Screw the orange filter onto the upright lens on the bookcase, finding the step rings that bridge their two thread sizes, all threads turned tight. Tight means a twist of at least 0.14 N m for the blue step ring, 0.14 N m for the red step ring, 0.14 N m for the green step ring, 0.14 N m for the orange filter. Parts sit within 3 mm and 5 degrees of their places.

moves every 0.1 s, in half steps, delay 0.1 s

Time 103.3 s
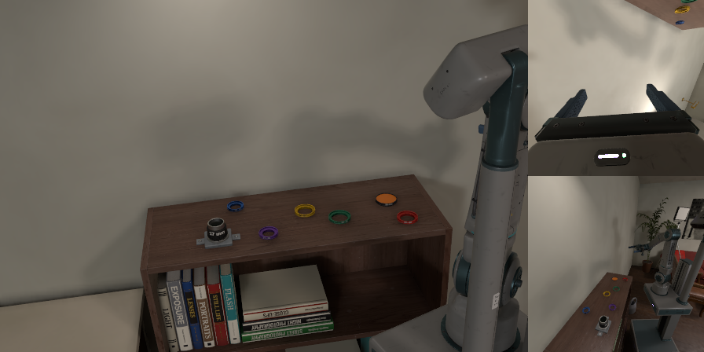C528 R625653582431508572429513431110e603605495

hold
B502500494
B508500479
B515499460
R501502503 B520499446
B521499445
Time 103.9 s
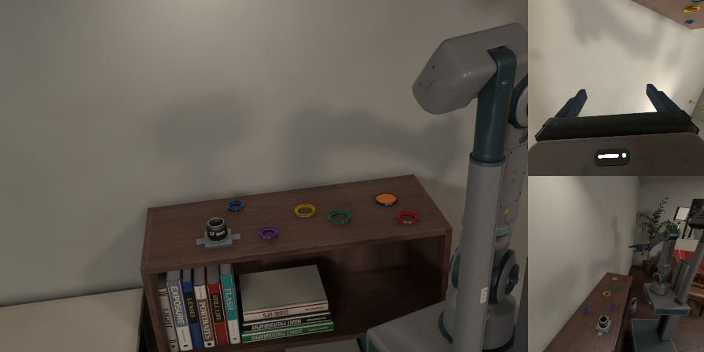C528 R632653584437508577424513437110e602605498

B519499454
B512500470
hold
R499498497
hold
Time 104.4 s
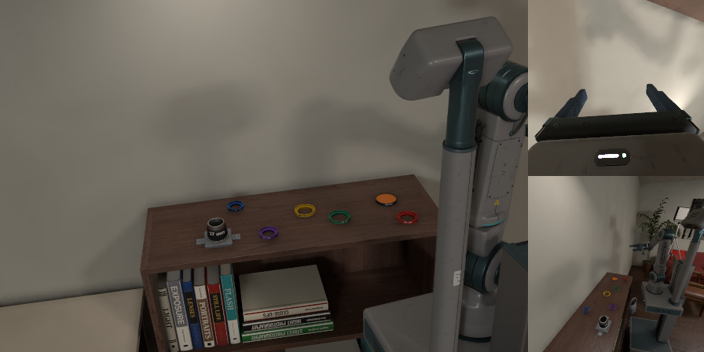C528 R642653586447508584417513446110e602605506

hold
hold
hold
R484504510503500484500
R464510522506500466494
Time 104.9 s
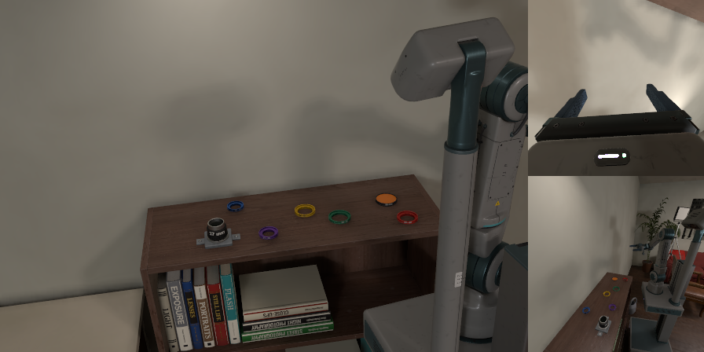C528 R641653586447509584417514446110e602605505

R435516534506500449500
R415524544503500438489
R399528546497500432500
R394530544493498431493
R392530537491494430500
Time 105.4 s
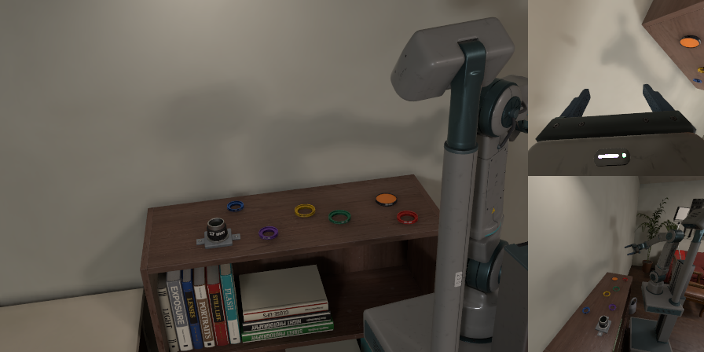C528 R620659597457533584437556446090e588606493

R400528531489492436500
R438516518492494460500
R479504506e508502482
Re531498482
R503500499e535500484
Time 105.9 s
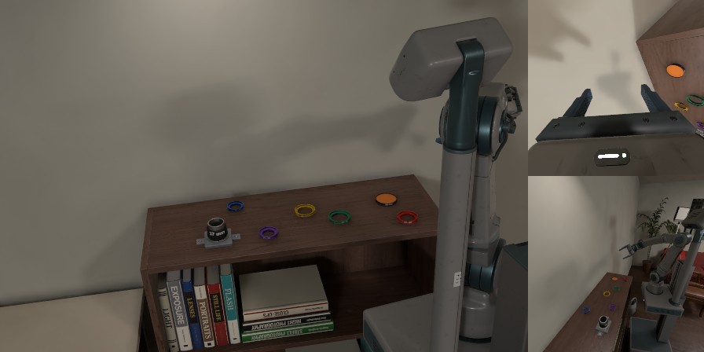C528 R603663602469552580464571440090e579609481

Re532500485
Re530500486
Re529500488
R484506503497496491493e525502489
R439518514489488467500e512502495
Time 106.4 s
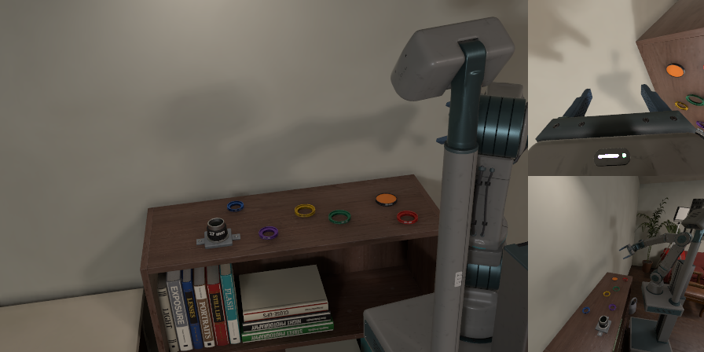C528 R602663602469552580465571439090e588609477

R401526521484482451487e493498510
R384526522485476449500
R385526518485470453495
R386528514487466462500
R383528513489464469497
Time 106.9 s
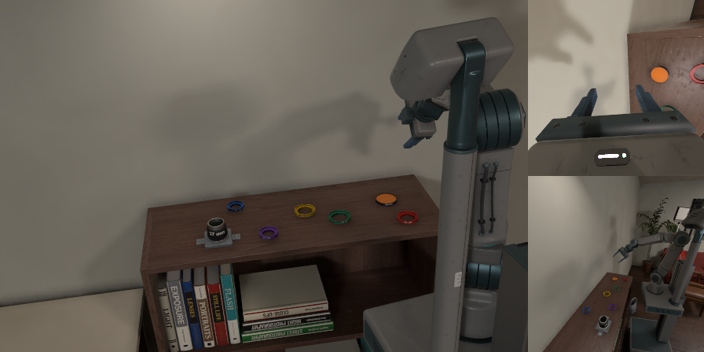C528 R574670607480572566510569428071e586608481

R379526512495462477500
R379524512499458483500
R379524510504458489500
R379526510506458489500
R376526507502458486500
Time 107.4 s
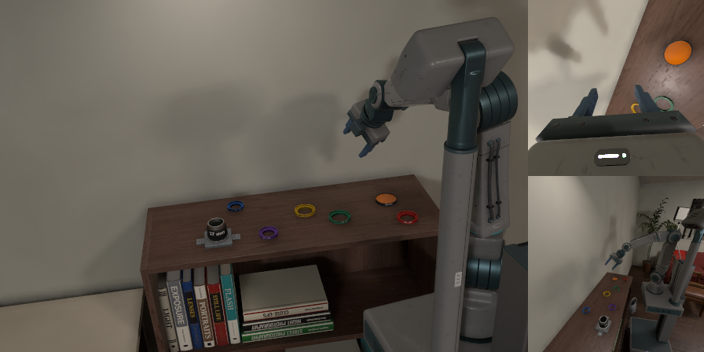C528 R541677610471578556548562438068e588606496

R379528506499458483500
R381530504494456479500
R382532500487456475500
R384532501484458470500
R385536499481456467500
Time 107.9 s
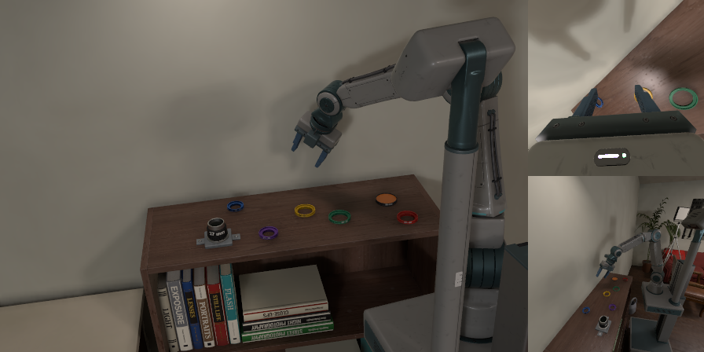C528 R505686610469588535583543464068e591611538

R386536495479456466500
R390538497479456466500
R390542497479454468500
R396546498480454471500
R406550500484460476500
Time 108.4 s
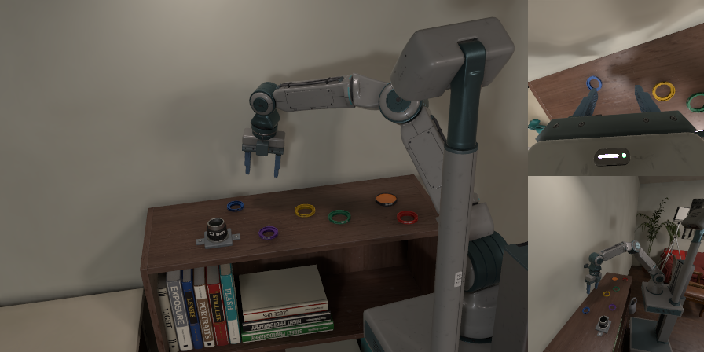C528 R477696609488599510599512495068e568631564

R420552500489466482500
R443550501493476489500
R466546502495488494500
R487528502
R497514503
